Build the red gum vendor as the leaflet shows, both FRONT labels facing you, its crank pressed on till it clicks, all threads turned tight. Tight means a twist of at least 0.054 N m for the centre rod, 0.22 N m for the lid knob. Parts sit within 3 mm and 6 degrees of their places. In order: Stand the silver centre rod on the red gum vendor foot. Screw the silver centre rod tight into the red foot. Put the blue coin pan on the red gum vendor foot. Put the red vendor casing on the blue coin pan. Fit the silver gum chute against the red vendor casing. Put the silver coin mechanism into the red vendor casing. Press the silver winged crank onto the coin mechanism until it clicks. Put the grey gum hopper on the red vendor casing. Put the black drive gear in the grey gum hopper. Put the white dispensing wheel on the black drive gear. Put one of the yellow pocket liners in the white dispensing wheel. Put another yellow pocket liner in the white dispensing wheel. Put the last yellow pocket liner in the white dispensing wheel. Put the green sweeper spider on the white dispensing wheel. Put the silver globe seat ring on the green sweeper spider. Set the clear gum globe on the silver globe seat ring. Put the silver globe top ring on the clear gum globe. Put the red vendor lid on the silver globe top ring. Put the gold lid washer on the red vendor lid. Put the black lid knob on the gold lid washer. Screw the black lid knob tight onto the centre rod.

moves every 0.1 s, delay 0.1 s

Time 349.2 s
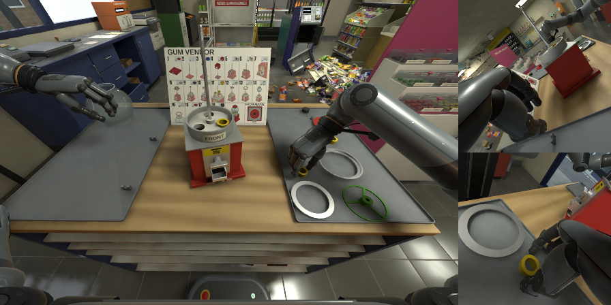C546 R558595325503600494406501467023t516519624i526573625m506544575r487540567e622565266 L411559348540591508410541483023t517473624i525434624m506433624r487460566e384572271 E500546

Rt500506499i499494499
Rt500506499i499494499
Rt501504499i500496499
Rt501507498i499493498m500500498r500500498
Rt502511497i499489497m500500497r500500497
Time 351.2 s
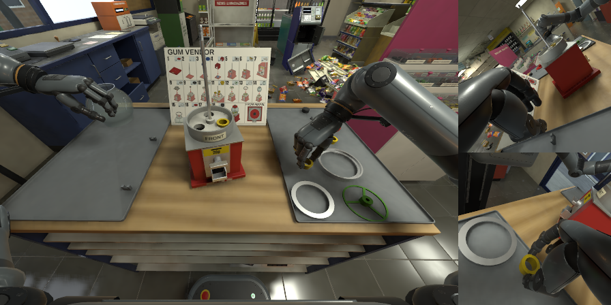C546 R558585325503600494406501467015t516525623i525568625m506545564r487542557e622562268 L411559348540591508410541483023t517473624i525434624m506433624r487460566e384572271 E500546

R498496500500501500500
R496490502
R492481504500502501500
R489472505500503502500
R486464508500503502500
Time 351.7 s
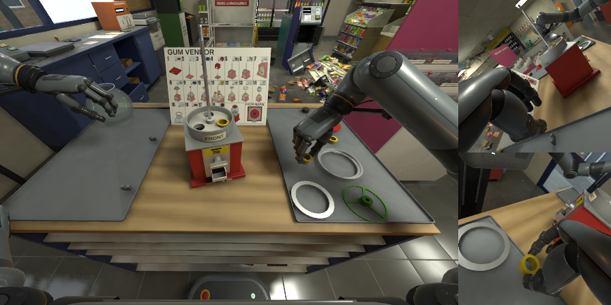C546 R555579326502600494405500469016t516525623i525568625m506545564r487542557e621561270 L411559348540591508410541483023t517473624i525434624m506433624r487460566e384572271 E500546

R483458509500504502500
R480456510500505503500
R478456511500505503500
R476461513500505503500e484484524
R472465515499505503500e482482524
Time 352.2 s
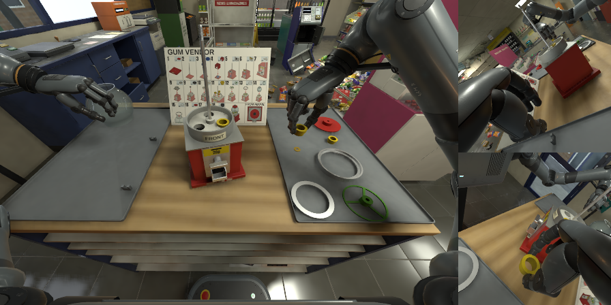C546 R545555332497600494403496477016t516525623i525568625m506545564r487542557e614555282 L411559348540591508410541483023t517473624i525434624m506433624r487460566e384572271 E500546

R468472517499506503500e479488525
R465480518499507503500e478492524
R461488520499507502500
R458493522499506501500
R457499522499506501500
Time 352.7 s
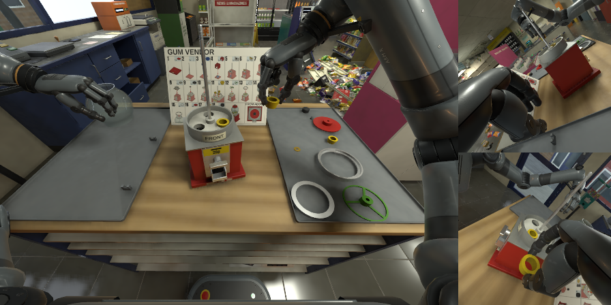C546 R525543342492599491401491488016t516525623i525568625m506545564r487542557e602548296 L411558348540591508410541483023t517473624i525434624m506433624r487460566e384572271 E500546

R455501523499507500500
R455503523500507499500
R456504523501507498500
R456504522501507497500
R458503520501507496500e465484511
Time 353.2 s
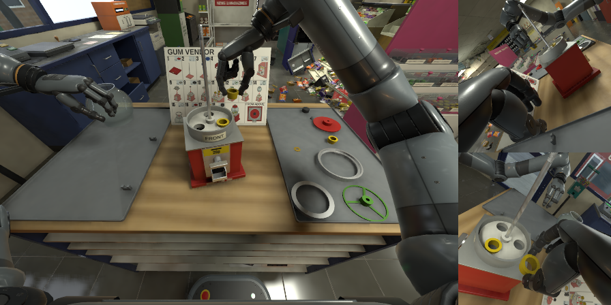C546 R501544355494599490400494501016t516525623i525568625m506545564r487542557e583544307 L411559348540591508410541483023t517473624i525434624m506433624r487460566e384572271 E500546

R464502513502506496500
R472501503502505497500
R483504491502504498500
R493506481
R500507476501501500500
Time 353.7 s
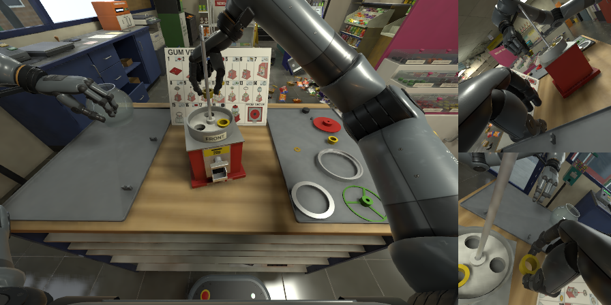C546 R485546356499600492401500510016t516525623i525568625m506545564r487542557e570538311 L411559348540591508410541483023t517473624i525434624m506433624r487460566e384573271 E500546

R504507476
R504505482
R502503489
R501502495
hold
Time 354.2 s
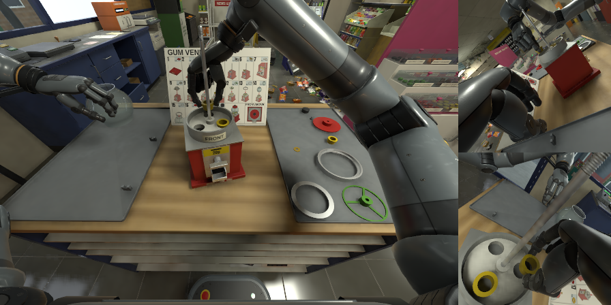C546 R486548347499600493401500511016t516525623i525568625m506545564r487542557e577542309 L411559348540591508410541483023t517473624i525434624m506433624r487460566e384573271 E500546

hold
R500503499
R500507499
R500509500500500501500
R500509500
hold
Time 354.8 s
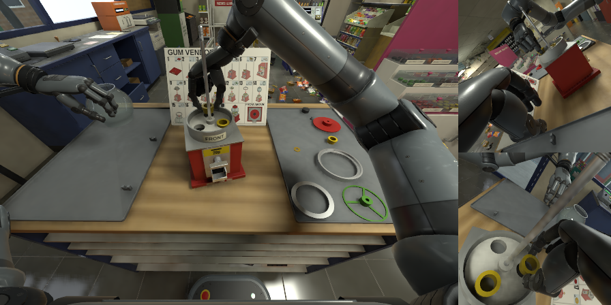C546 R486551346499600492401500511016t516525623i525568625m506545564r487542557e578544309 L411559348540591508410541483023t517473624i525434624m506433624r487460566e384573271 E500546

hold
hold
hold
R501502500
R501504500500500501500
R501505500
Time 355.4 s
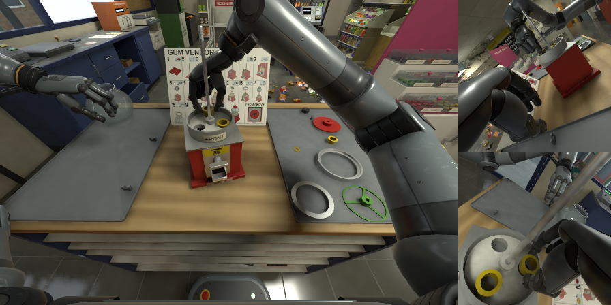C546 R486553346498600492401499511016t516525623i525568625m506545564r487542557e579545309 L411559348540591508410541483023t517473624i525434624m506433624r487460566e384573271 E500546

R500504500
R500502500
hold
hold
Rt502507499i499491498r500501500
Rt501502500i500497500r500501500
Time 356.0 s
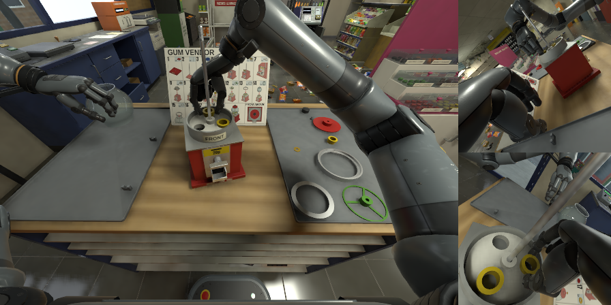C546 R486554347498600492401498511016t516525623i525568625m506545564r487542557e580547309 L411559348540591508410541483023t517473624i525434624m506433624r487460566e384573271 E500546

Rt500499500i500501500r500499500
Rt500499500i500501500r500499500
Rt500498500i500502500
Rt500498500i500502500
Rt500496500i500504500
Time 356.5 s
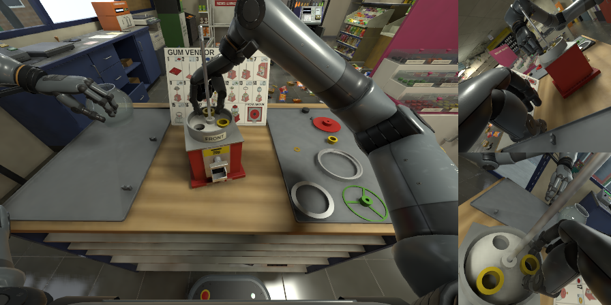C546 R486554347498600492401498511018t516523623i526570625m506545564r487542557e580547309 L411559348540591508410541483023t517473624i525434624m506433624r487460566e384573271 E500546

Rt500496500
Rt500496500
hold
hold
R500496500
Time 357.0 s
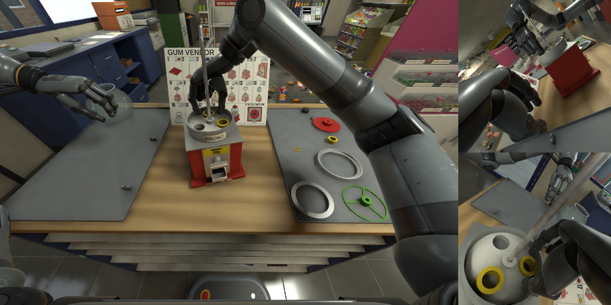C546 R486554347498600492401498511024t516519623i526573625m506545564r487542557e580547309 L411559348540591508410541483023t517473624i525434624m506433624r487460566e384573271 E500546

R500490501
R498483505m500499503r500499502
R497480511t501500500m500499506r500499505
R495480522m500498507r500498506
R494483531m500500507r500499506
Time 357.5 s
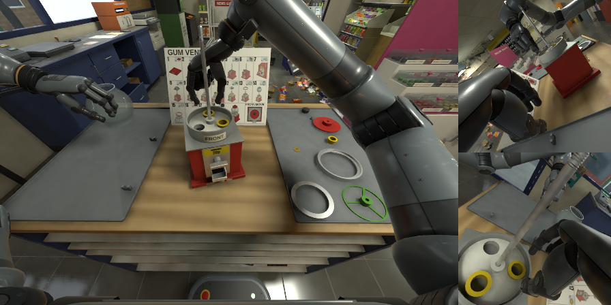C546 R485547350497600492401498511024t516518623i526574625m506544568r487541560e576543310 L411559348540591508410541483023t517473624i525434624m506433624r487460566e384573271 E500546

R494488528m500500505r500500505
R496493519r500500504
R498496509m500500502
R500499503r500500501
hold
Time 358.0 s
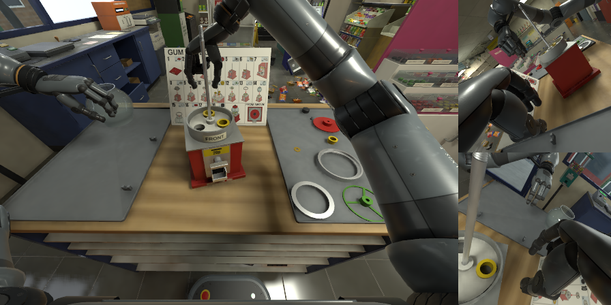C546 R483542361498600492401498511024t517518623i526574625m506544574r487540566e565537311 L411559348540591508410541483023t517473624i525434624m506433624r487460566e384573271 E500546

hold
hold
R500497499e502494499 L500498500
R500494499e501491499 L500494500e500495500
R501490500e500490500 L500490499e500490500
R500488499e500487500 L500487499e500487499
